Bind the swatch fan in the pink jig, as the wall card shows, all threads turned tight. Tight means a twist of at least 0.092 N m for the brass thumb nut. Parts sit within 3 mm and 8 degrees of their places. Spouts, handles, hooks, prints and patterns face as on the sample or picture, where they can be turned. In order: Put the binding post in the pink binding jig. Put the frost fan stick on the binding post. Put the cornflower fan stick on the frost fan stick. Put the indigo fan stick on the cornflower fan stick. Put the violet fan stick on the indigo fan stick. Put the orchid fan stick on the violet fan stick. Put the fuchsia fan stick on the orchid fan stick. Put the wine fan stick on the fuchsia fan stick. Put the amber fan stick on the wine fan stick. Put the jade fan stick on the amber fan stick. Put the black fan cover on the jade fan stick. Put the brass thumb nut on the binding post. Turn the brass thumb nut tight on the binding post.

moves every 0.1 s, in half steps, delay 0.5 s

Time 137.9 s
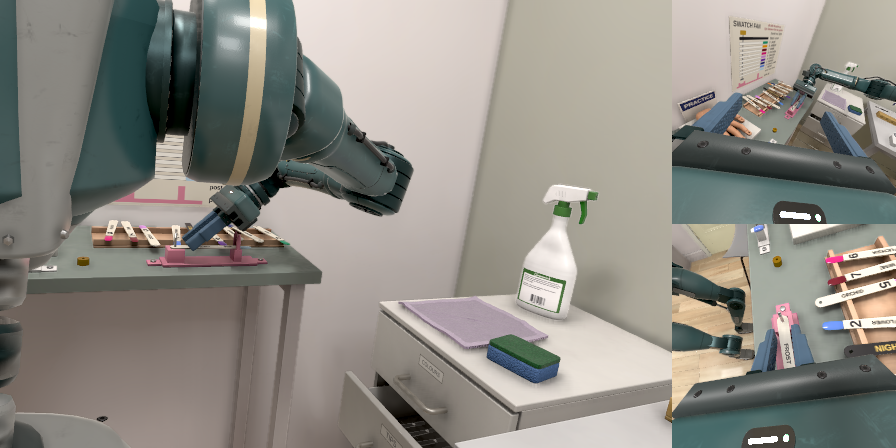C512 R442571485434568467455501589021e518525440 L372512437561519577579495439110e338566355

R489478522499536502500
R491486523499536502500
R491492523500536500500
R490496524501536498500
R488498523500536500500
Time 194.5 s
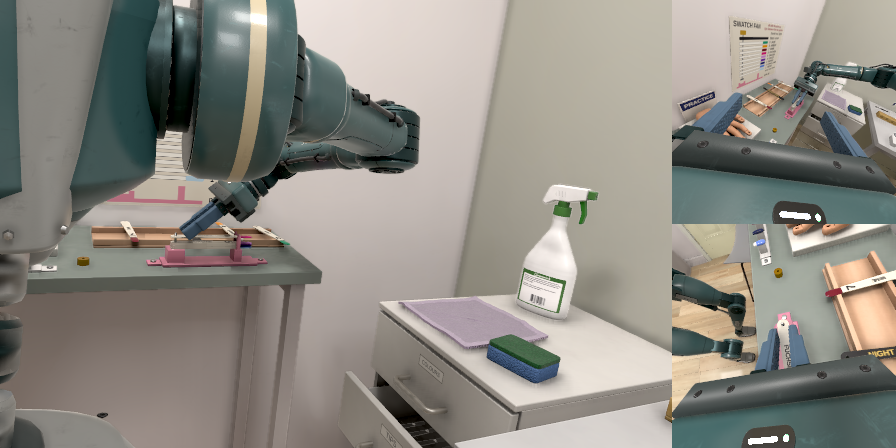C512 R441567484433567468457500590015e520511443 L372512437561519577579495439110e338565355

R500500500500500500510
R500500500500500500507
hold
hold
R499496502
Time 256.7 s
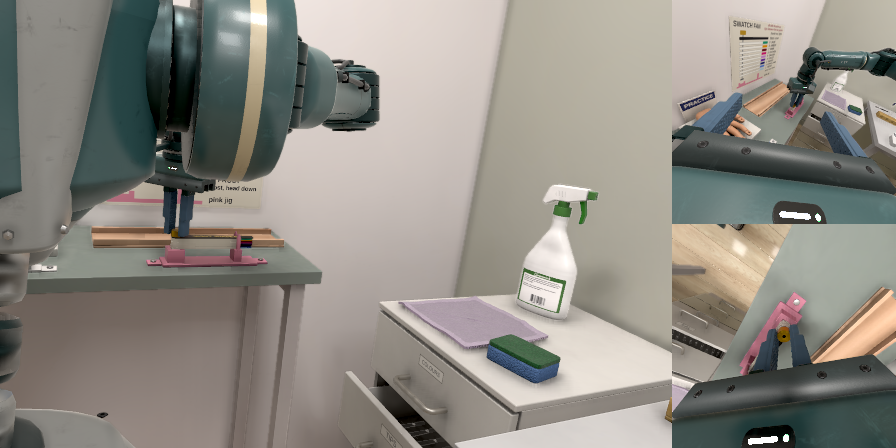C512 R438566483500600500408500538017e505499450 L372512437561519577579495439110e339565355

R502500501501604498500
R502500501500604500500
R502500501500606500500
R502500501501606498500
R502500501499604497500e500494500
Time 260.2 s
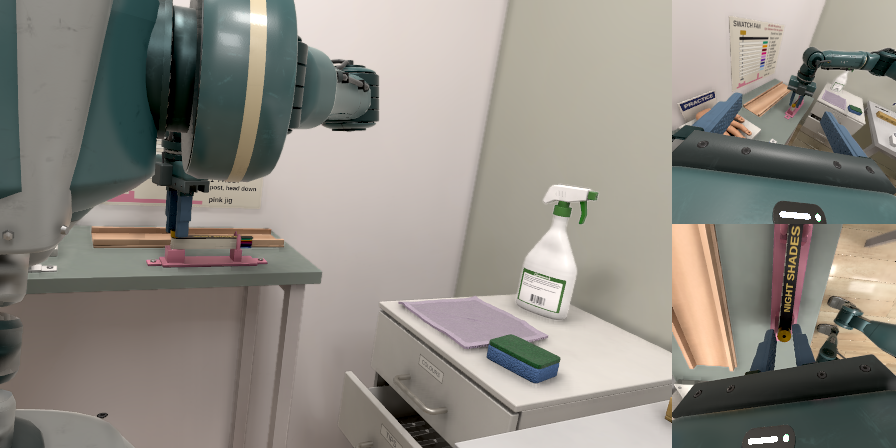C512 R438566483500600500577500436023e505499450 L372512437561519577579495439110e338565355

R500500500502396501500
R500498500500394500500
R500498500500396500500e499492502
R500500500501396503500
R500500500501396503500
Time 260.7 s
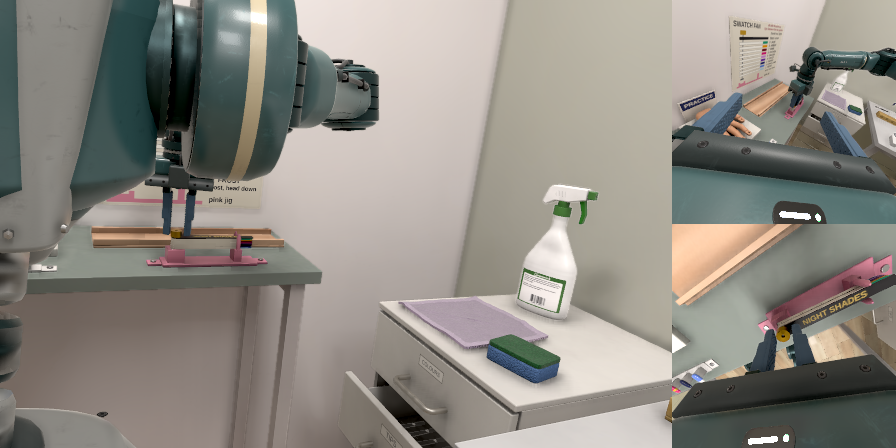C512 R438566483500600499596500528023e505499451 L372512437561519577579495439110e339565354

R500500500500394500500
R500500500500394500500
R500500500500396500500
R500500500500396500500
R500500500502396501500e503496499
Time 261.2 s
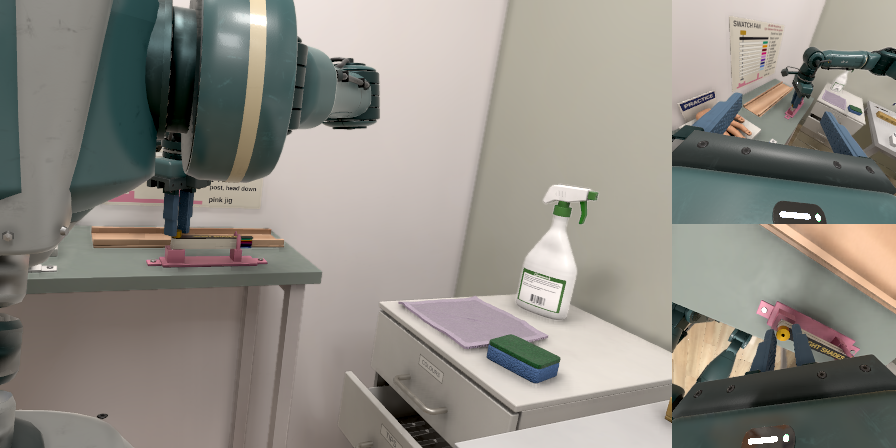C512 R438566483500600500531500595023e505498450 L372512437561519577579495439110e338565355

R500500500502394501500
R500500500500394500500
R500502500500396500500
R500500500499396502500
R500498500499396502500
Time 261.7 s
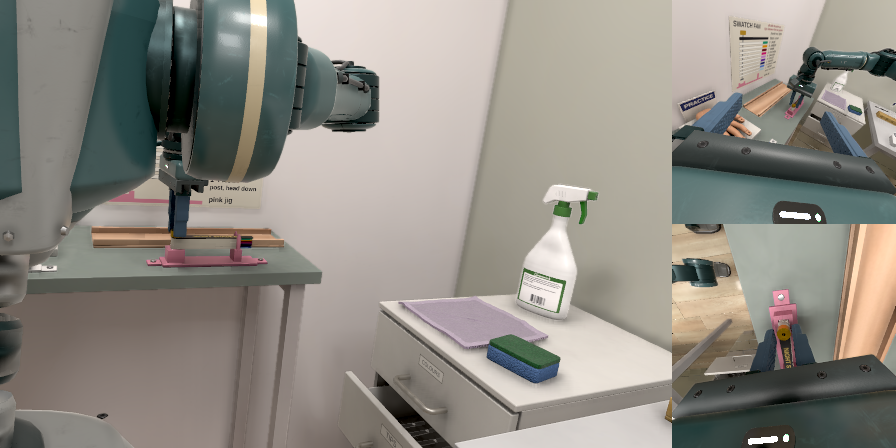C512 R438566483500600500439500579023e505499450 L372512437561519577579495439110e338565355

R500500500500396500500e500494500
R500502500500404500500
R500500500502418501500
R500500500500450500500
hold
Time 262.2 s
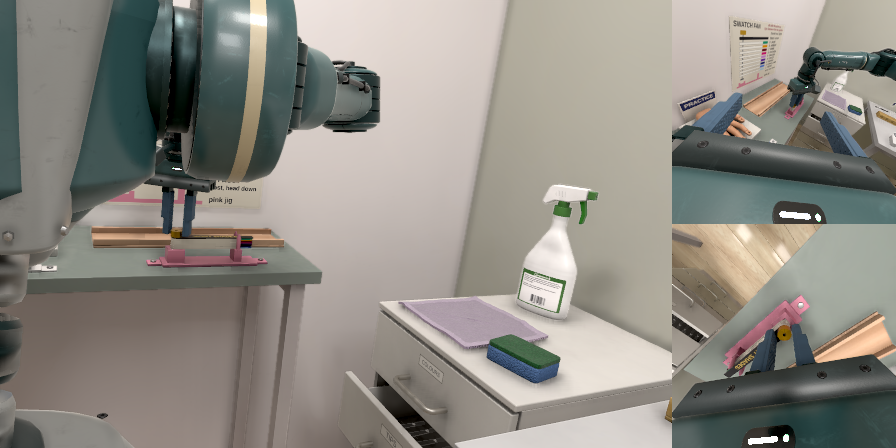C512 R438566483500600500400500494023e505499450 L372512437561519577579495439110e338565355

hold
R500500500500500500488
hold
hold
hold
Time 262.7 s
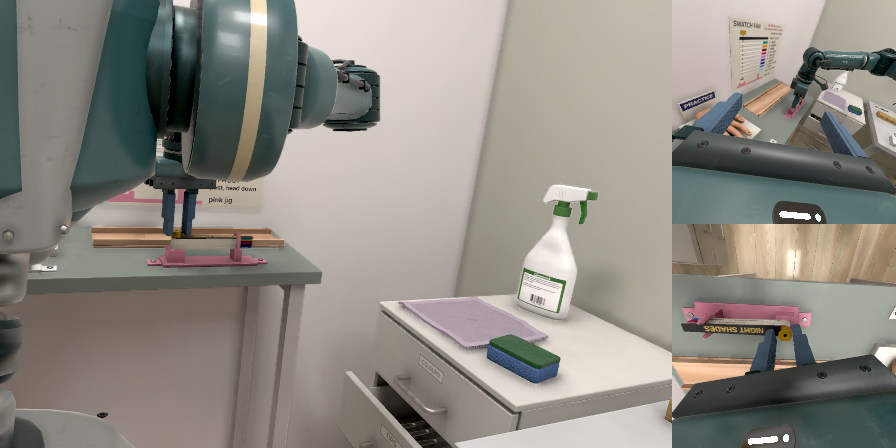C512 R438566483500600500427500432023e505499450 L372512437561519577579495439110e339565355

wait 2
R500500500500534500490
R500500500501570498500
R500500500501592498500
R499500502500600500500
R499500502500604500500e500496500
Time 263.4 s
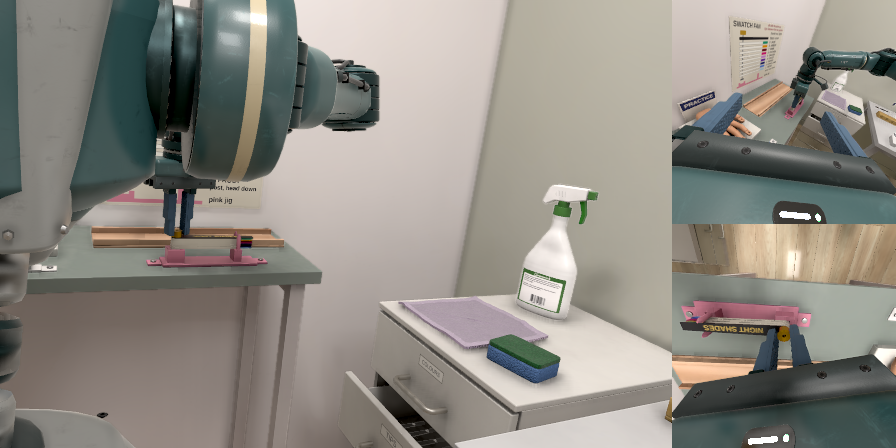C512 R438566483500600500427500432017e505499450 L372512437561519577579495439110e338565355

R501500503500604500500
R501500503501604498500
R502500501501606498500
R502500501501606498500
R502500501500606500500
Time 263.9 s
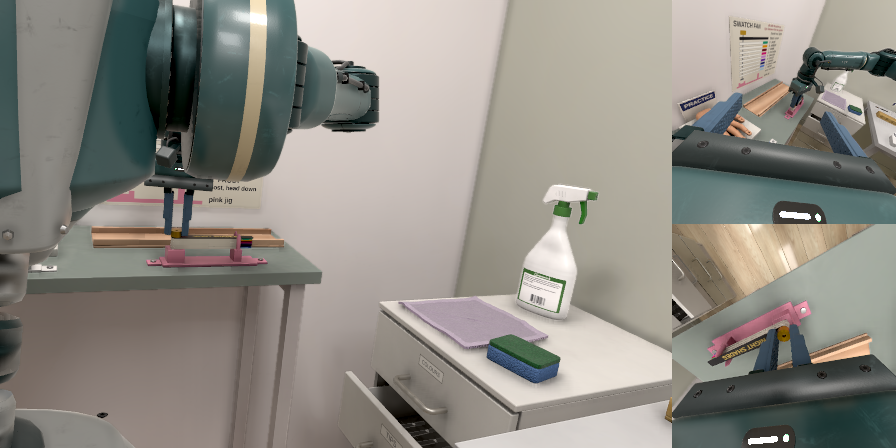C512 R438566483500600500401500487017e505499450 L372512437561519577579495439110e338565355

R502500501500604500500e499492502
R502500501501606498500
R502500501499606497500
R502500501498604499500
R502500501501604498500
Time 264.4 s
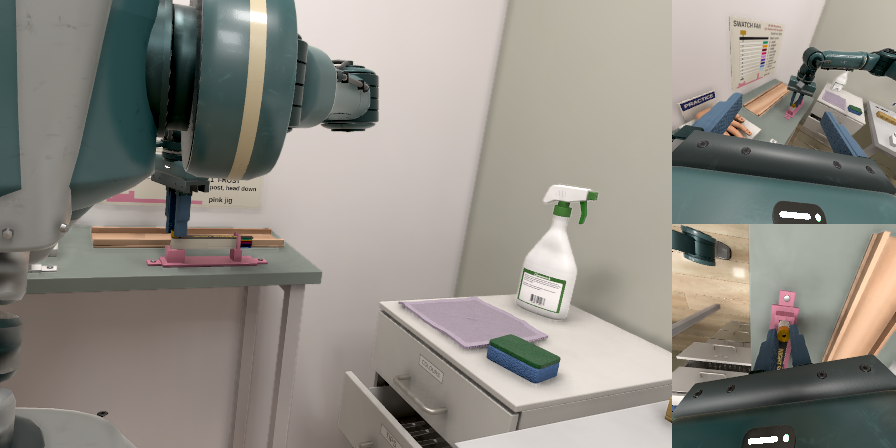C512 R438566483500600500434500575017e505499451 L372512437561519577579495439110e339565354

R502500501501606498500
R502500501501606498500
R502500501498604499500
R502500501498606499500
R502500501499606497500e500494500
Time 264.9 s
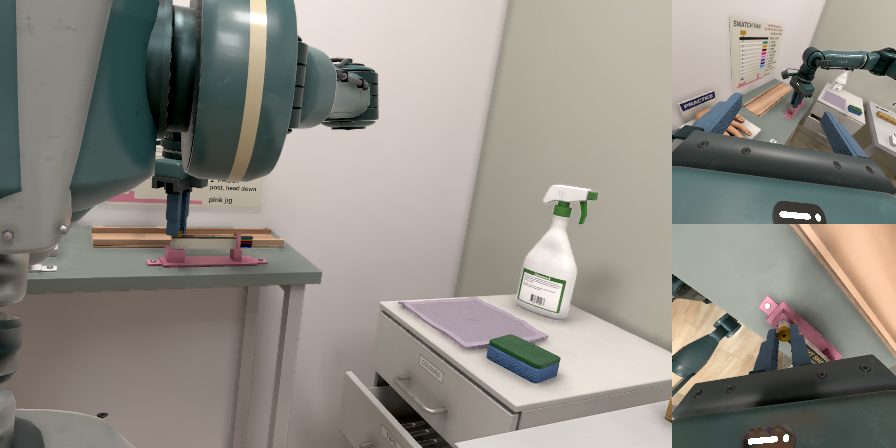C512 R438566483500600499524501597017e504499451 L372512437561519577579495439110e338565355

R502500501501606498500
R502500501501606498500
R500500500498606499500
R500500500498608499500
R500500500500608500500
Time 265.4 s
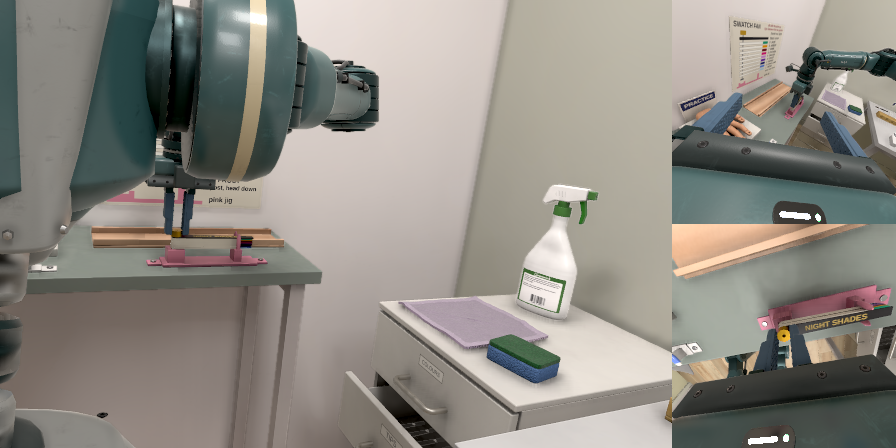C512 R438566484500600500594500534017e505499450 L372512437561519577579495439110e338565355

R500500500500602500500e499494502
R500500500500576500500
R500500500500468500500
hold
hold
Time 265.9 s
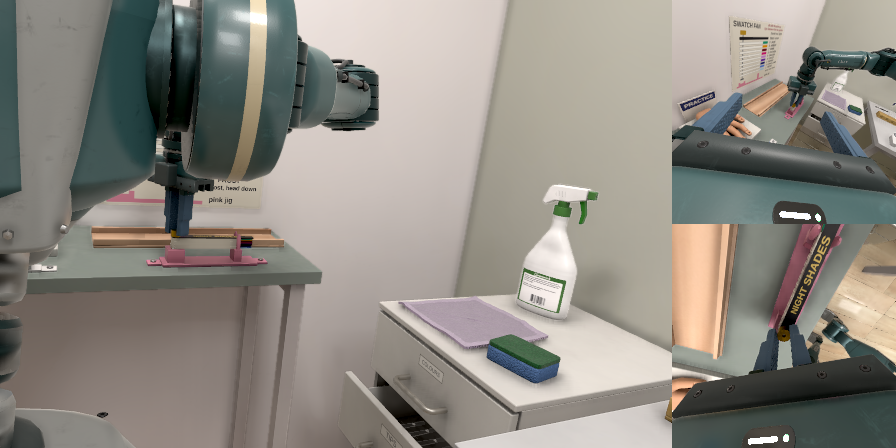C512 R438566484500600500581500442017e505499451 L372512437561519577579495439110e339565354

hold
hold
R499500502502518501500
R499500502503540499500
R500500500501548498500
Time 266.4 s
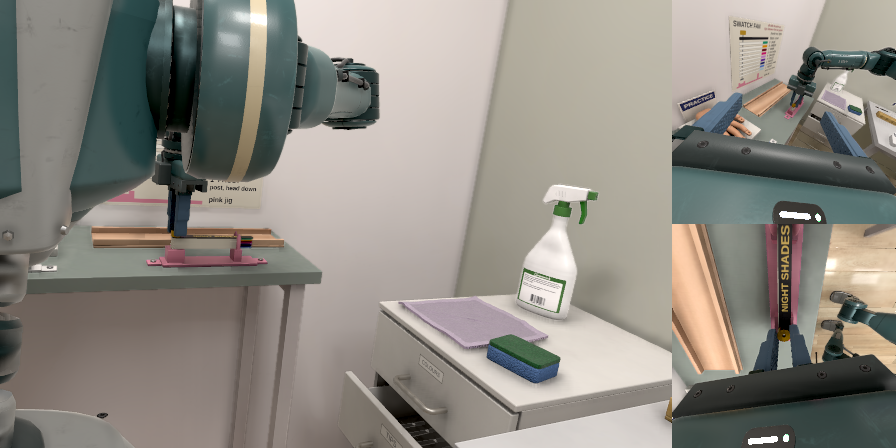C512 R438566483500600500565500424017e505498450 L372512437561519577579495439110e338565355

R500500500500544500500
R500500500500536500500
R500500500500528500500
R500500500500516500500
hold
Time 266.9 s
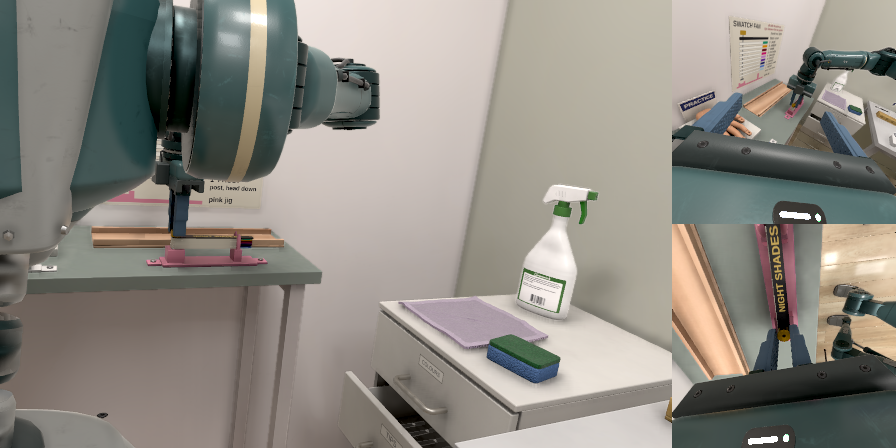C512 R438566484500600500551500414017e505498450 L372512437561519577579495439110e338565355

hold
R500500500500504500510
R500500500500504500509
hold
hold
